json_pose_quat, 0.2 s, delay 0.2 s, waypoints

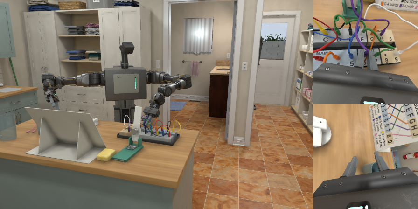R 424 -532 168, 71 31 -63, 70 -32 64, 50. L 658 72 78, 49 -55 -68, -75 -66 1, 11. Base. Camera 2258 -195 631, -95 20 -25, 21 98 0
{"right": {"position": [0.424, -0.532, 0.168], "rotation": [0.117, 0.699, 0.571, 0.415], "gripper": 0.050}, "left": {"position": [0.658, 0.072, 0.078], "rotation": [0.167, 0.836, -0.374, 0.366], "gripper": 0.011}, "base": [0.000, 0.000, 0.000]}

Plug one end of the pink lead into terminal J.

{"right": {"position": [0.361, -0.668, 0.132], "rotation": [0.041, 0.918, 0.121, 0.375]}, "left": {"rotation": [0.167, 0.836, -0.374, 0.365], "gripper": 0.001}}
